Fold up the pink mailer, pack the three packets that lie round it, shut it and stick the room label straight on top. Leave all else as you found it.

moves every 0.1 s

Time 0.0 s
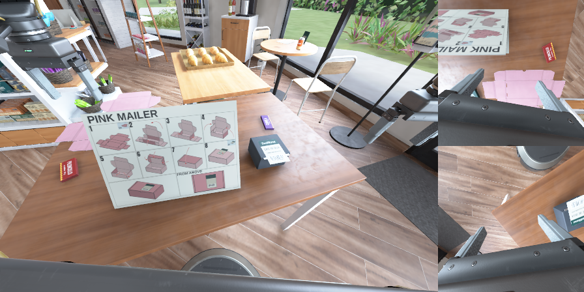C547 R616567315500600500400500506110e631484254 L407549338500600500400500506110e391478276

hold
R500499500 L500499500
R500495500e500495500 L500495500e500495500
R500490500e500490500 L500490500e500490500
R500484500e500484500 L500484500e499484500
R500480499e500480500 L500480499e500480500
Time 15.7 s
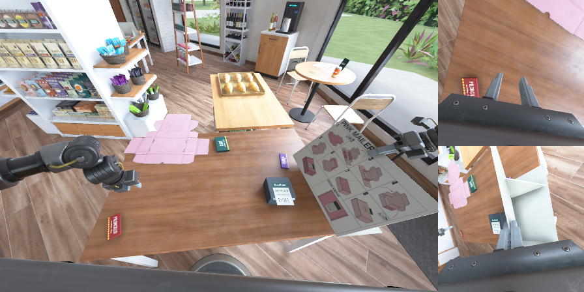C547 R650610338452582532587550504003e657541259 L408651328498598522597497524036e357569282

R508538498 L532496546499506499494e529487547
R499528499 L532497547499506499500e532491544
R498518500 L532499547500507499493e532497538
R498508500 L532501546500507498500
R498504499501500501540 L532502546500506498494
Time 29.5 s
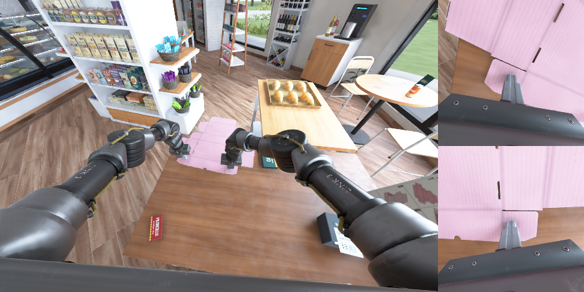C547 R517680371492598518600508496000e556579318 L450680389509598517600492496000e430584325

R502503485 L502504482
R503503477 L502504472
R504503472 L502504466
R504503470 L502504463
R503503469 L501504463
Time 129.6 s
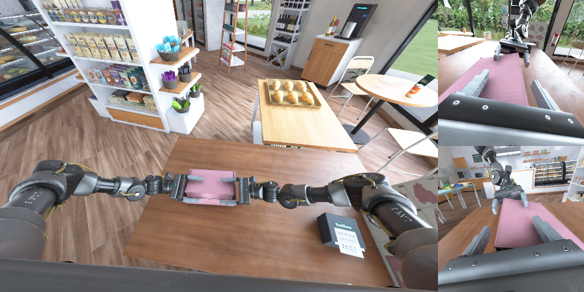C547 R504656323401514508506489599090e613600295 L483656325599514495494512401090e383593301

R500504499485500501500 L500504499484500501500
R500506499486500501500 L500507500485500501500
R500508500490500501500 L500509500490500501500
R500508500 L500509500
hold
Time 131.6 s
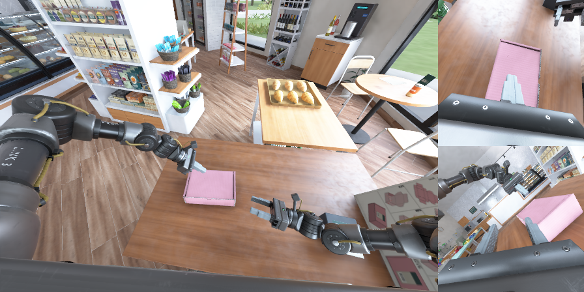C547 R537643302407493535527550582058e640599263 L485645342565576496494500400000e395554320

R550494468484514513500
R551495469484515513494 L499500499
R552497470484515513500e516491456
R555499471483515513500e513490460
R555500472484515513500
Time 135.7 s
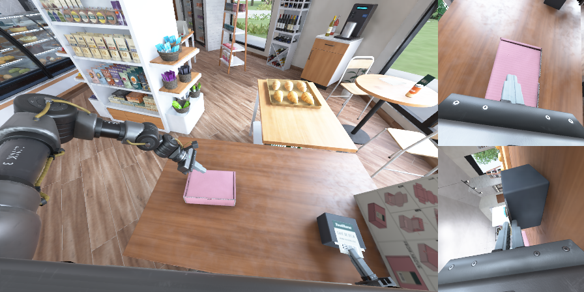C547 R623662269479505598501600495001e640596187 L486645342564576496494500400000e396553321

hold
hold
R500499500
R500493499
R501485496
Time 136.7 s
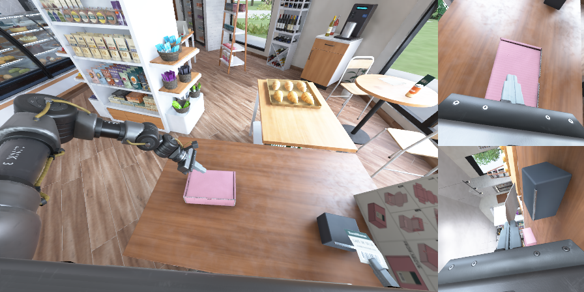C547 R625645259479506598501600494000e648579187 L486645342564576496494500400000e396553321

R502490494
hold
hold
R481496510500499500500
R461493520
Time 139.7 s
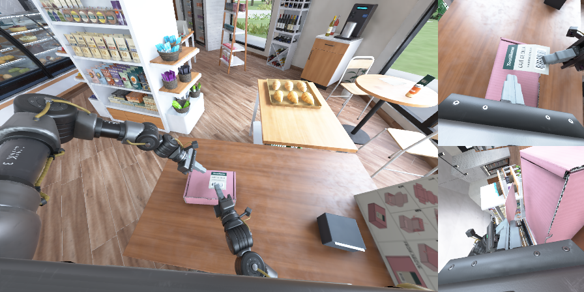C547 R499646325464509593499599490000e572645220 L486645342564576496494500400000e396553321

R492508503500499500500
hold
R500501500
hold
hold
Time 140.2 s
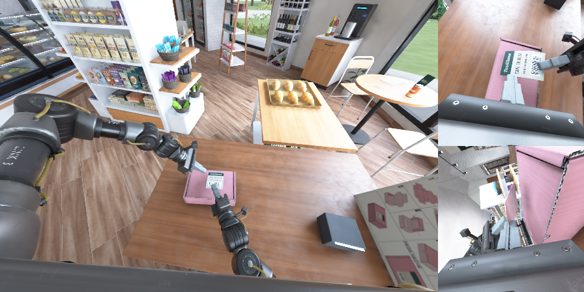C547 R496648326463509592499599490000e570645222 L486645342564576496494500400000e396553321

R498509501498500500500 L514506504500501500500
R496517502496500500500 L528514507500502500500
R496521501495500500500 L536524508
R499518499495500500500 L532530508
R500512497 L521529505
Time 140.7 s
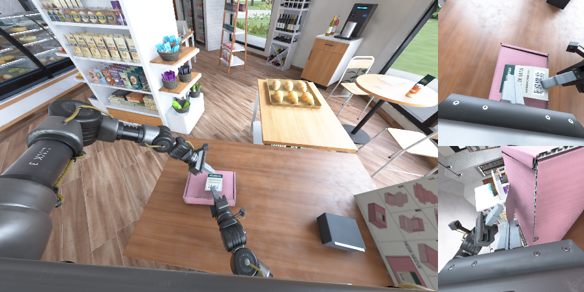C547 R495655326463514592499599485000e568645222 L496652345564576495492500400000e408561325

R499506497498500500500 L510524501
L503516500
R499500499500500500514 L501511500
R500497500
R500494498
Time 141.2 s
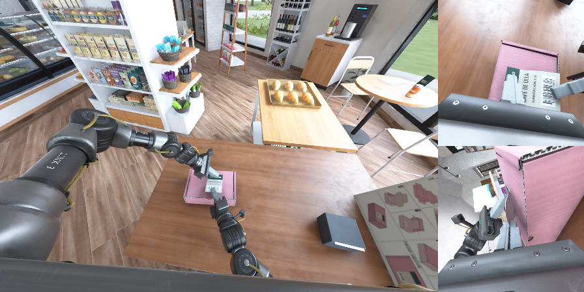C547 R495657326463516592499598483001e569645222 L501660346565576495492500400000e413567326

R500495487 L500503501
R499498476
R499502475500496501500
R499505481500491502500
R500508485500488503500
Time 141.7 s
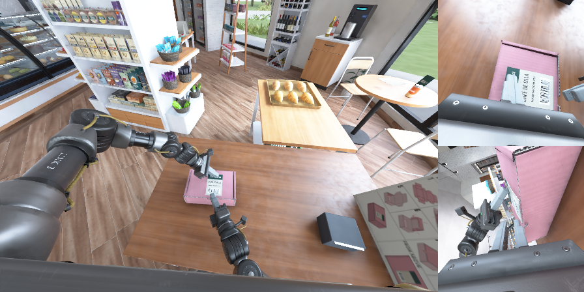C547 R495656317458515589499598483014e573644217 L501660346565576495492500400000e413567326

R500509486500488502500
R500511492500488502500
R500514500501487502500
R501518505500487503500
R501517505500488502500
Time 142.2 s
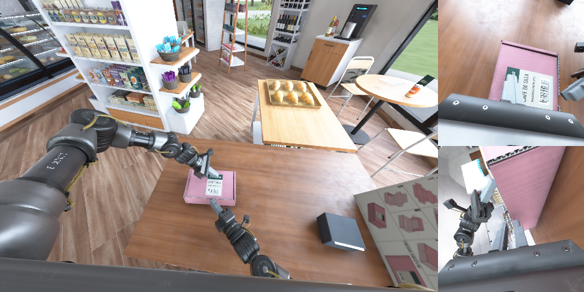C547 R494661313441513580499599483014e587643223 L500660346565576495492500400000e412567326

R501511503500492501500
hold
R500501500
hold
hold
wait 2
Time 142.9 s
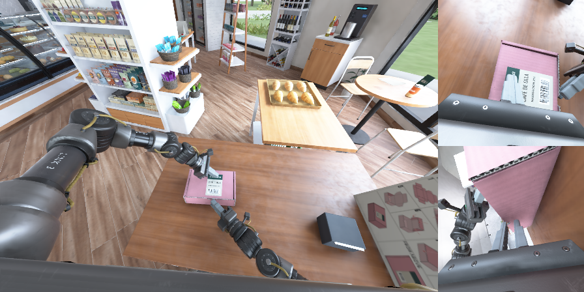C547 R495665314434512574499599483014e590642227 L500660346565576495492500400000e412567326

hold
R500500502
hold
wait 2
L499503492
L498503482
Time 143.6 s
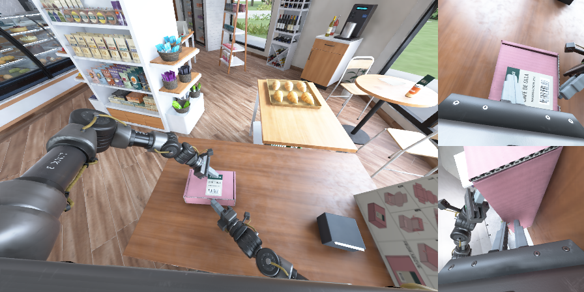C547 R494665314434512574499599483014e590643227 L500660346565576496493501400000e412567326

L498504471
L497504467
L497504465e492501497
L498504466e489506495
R501500502 L498504466e487511493
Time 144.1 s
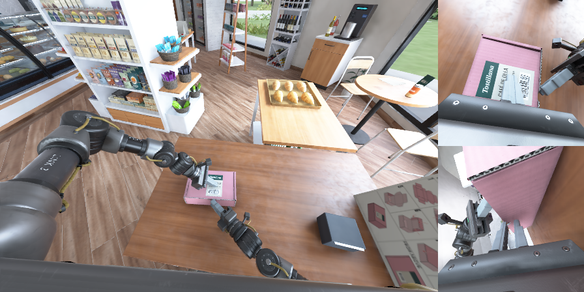C547 R494665314434512574499599483014e590642227 L499661331565576497493501400000e406568324

L498503470e489513493
L499503479
hold
hold
hold
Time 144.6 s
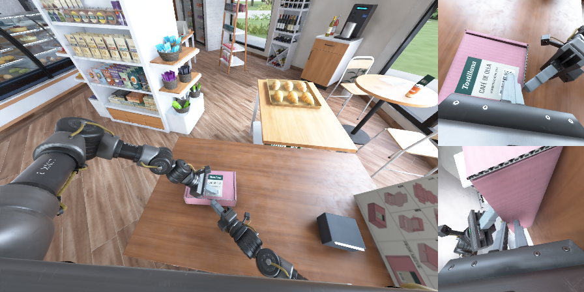C547 R495665314434512574499599483014e590642227 L498661324564576496493501400000e403571322

hold
L493484499499500503510
R501501502 L485465499500500505512
R502504501 L474455501501500505500
R504506501 L464461499500500505519
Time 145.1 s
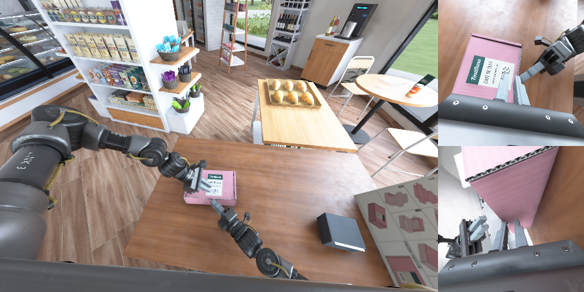C547 R495666314434512574499599483014e590642227 L491649323560580496493501400018e398561321

R504506504 L457468499500500505500
R503505509e500500503 L453472499500500505506e467465482
R501503518e499500516 L451478500500501506500e466470478
R501502527 L449480500500501505506e461481472
R502501532 L448483500500500505500e461486469
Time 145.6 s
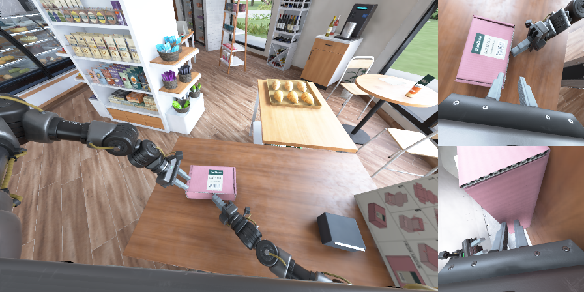C547 R496667322434512574499599483014e590642233 L467636322553585496493500400031e381546312

R502501533 L446485499500500506506e463485468
R502499532 L446486499500500506500
R503499531 L446488499500500506507
R503499531 L446489500500500505500
R502500531 L446490499500500505506
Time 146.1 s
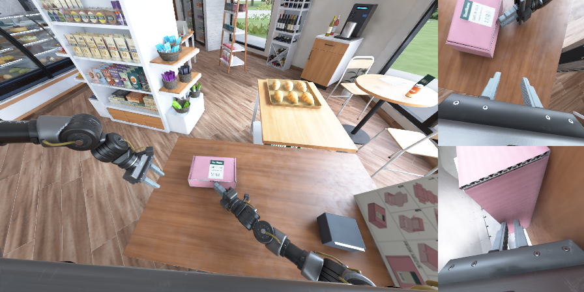C547 R497668338434512574499599483014e588642245 L440630322545589497493500400050e364541295

R501500526 L446491499500500506500e474502465
R501500519 L445492499500500506506e478504466
R501500511 L445493499500500506500
R501499504 L447493500500500505504
R501496490 L456494500500501505500
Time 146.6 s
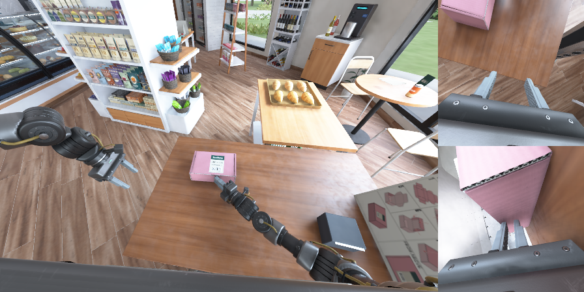C547 R498667345434512574499599483014e587641251 L414626321537593498493500400060e353542278

R499493479 L467496500
R499495480 L479498499500500503500
L488498499
L495499500
hold
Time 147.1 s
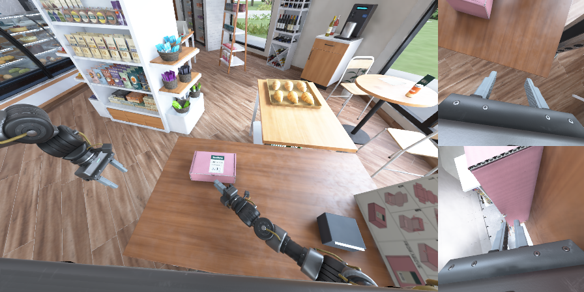C547 R498665339434512574499599483014e589641246 L406626321534594498493500400060e351542273

hold
L500500500
hold
hold
hold
R500500499
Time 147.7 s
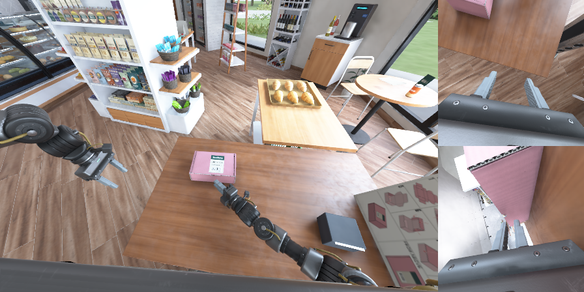C547 R498665339434512574499599483014e589641246 L406626321534594497493500400060e351542273

hold
hold
hold
R512482500500498497500
R525465501501496493506
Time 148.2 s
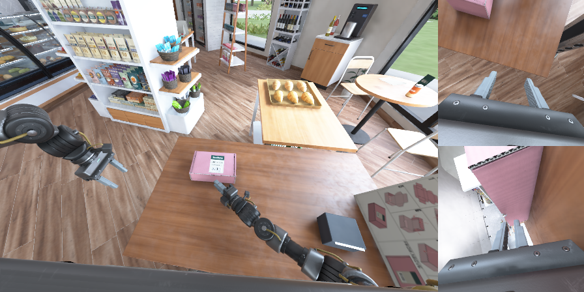C547 R499664339434513574500598483014e591641246 L406626321534594497493500400060e351542273

R539459502501495491500
R547466502501494491500
R552472502501494491500
R553474502502494491505
R553477502502495491500
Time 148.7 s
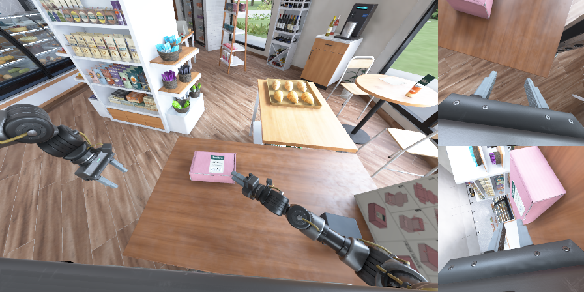C547 R521647339430523568518597486025e618628251 L406626321534594497493500400060e351542273

R555478503501495490500
R556480503501494490500
R556481502501494491506
R556482502501494491500
R556482502501495491500
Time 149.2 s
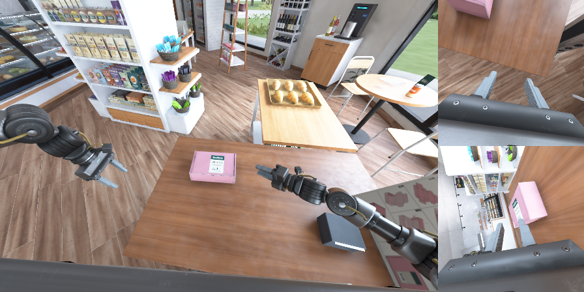C547 R546638340429532563533594489031e641606251 L406626321534594497493500400060e351542273

R556483502501495491500
R556483502501494491506
R557483503502494491500
R557484503501494490500
R557485502501495490500
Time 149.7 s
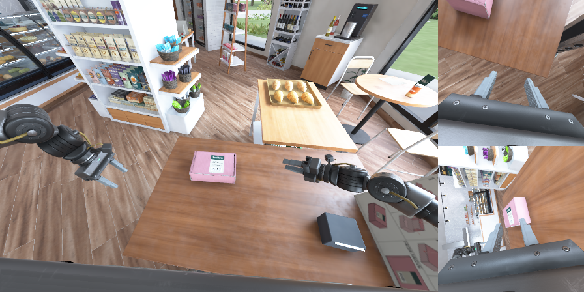C547 R578629342430543556550587496037e654585247 L406626321534594497493500400060e351542273

R557484502501495491506
R557485502501495491500
R558484503501495490500
R557485503501494490500
R558485503501494490506
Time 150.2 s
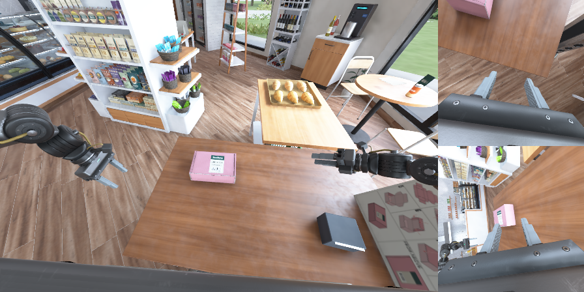C547 R603621343433553552562578502043e659571245 L406626321534594497493500400060e351542273

R557486502501495491500
R557486502501495491500
R558486503501495490500
R557486504501495490506
R555487504501495490500
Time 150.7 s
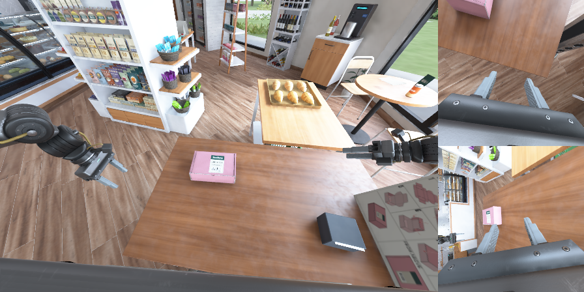C547 R633614344437562547573567509055e659564252 L406626321534594497493500400060e351542273

R552488503501495491505
R541490502500495492500
R529493502500496494500e487474537
R521496502499497495500e487474533
R520496501499498496500e485475533
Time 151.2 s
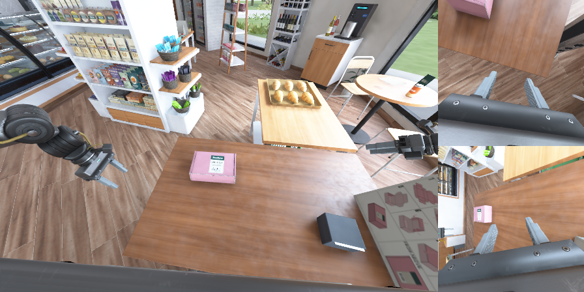C547 R655609344441568543580558516060e653553269 L406626321534594497493500400060e351542273

R520495502500499496500e483480533
R523494503501499495500e484482525
R527494503501498494500e488485518
R527494501500497495500e492490512
R519496500500497496500e495496507
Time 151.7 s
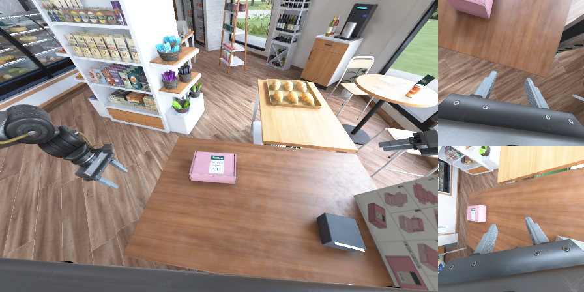C547 R667606345445572543583552519060e647545280 L406626321534594497493500400060e351542273

R511498500e496500504
hold
hold
hold
hold
hold
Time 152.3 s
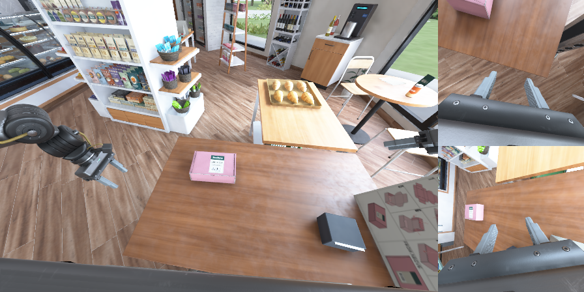C547 R670605345446573542584550520060e646545282 L406626321534594497493500400060e351542273

B500500495
B500500482
R501500499 B500500464
R503500498 L502499501 B500500448
B500500437
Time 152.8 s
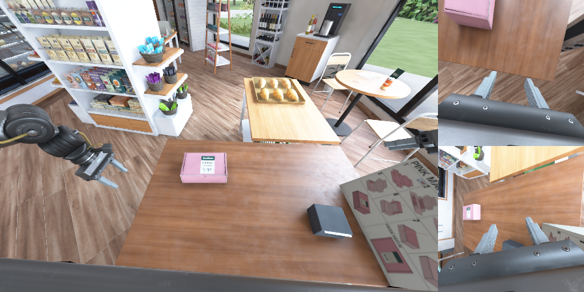C547 R670605345446573542584550520060e645545285 L406626321534594497493500400060e350542269

R503501498 L503499500 B500500429
B500500427
L500500500 B500500429
B500500436
B500500446
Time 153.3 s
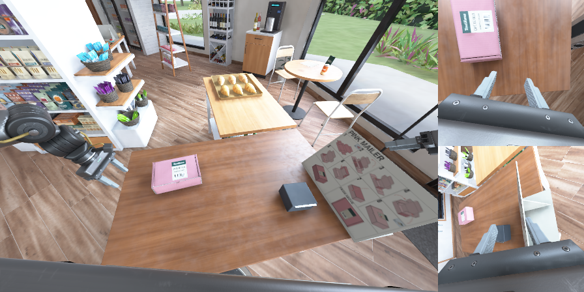C547 R670605345446573542584550520060e645545284 L406626322534594497493500400060e350542271

L499500499 B500500460
R498499501 B500500476
L498500499
R496499502 L497501499
hold
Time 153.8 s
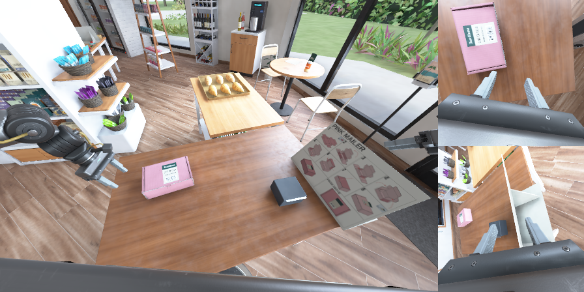C547 R669605345446573542584550520060e646544281 L406626321534594497493500400060e351542273

hold
hold
hold
R497510502500500500494
R492519505500500500489
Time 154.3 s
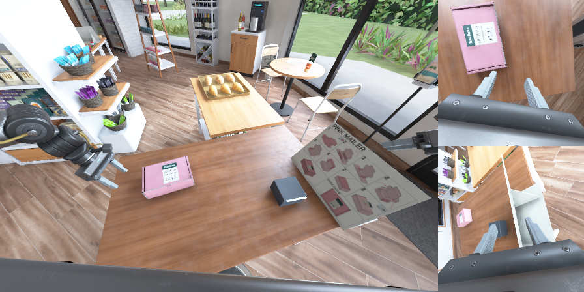C547 R669606346446573542584550520060e646545282 L406626321534594497493500400060e351542273

R489524507
R489524508500500500481
R489523509
R489522509e494516508
R490517508500501500500e494513508
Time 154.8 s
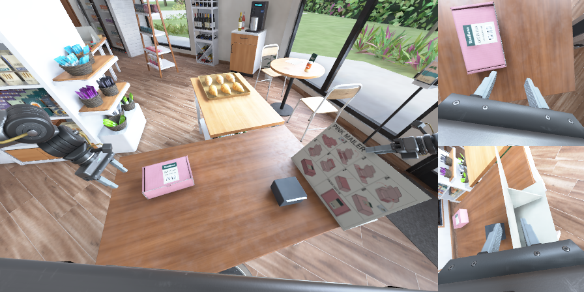C547 R663619350446573542584550521040e644553284 L406626321534594497493500400060e351542273

R491512506
R494507504
R497504502
R499502501
hold
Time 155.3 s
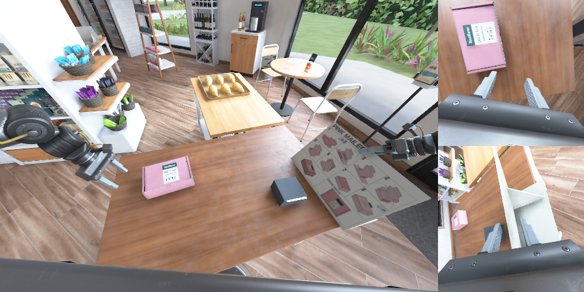C547 R661622352446573542584551520040e643556286 L406626321534594497493500400060e351542273

hold
R500499500500500500460
hold
hold
hold
hold
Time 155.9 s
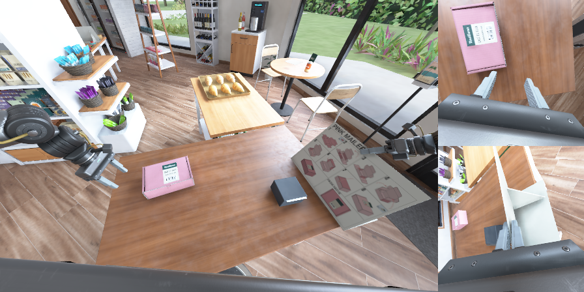C547 R661622352446573542584551520003e643556286 L406626321534594497493500400060e351542273

hold
R500499500
R500494500
R500487499
R499474499
R499465499
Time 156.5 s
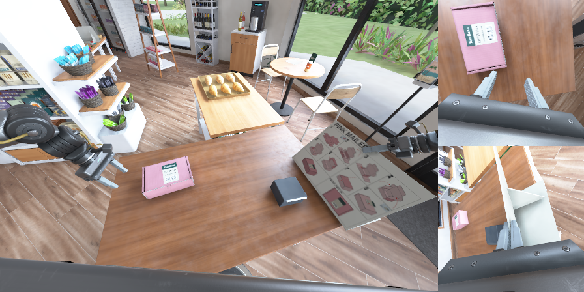C547 R661617351447573542584550520003e644552285 L406626321534594497493500400060e351542273

R499473499e501484498
R500488499e499495501
hold
hold
hold
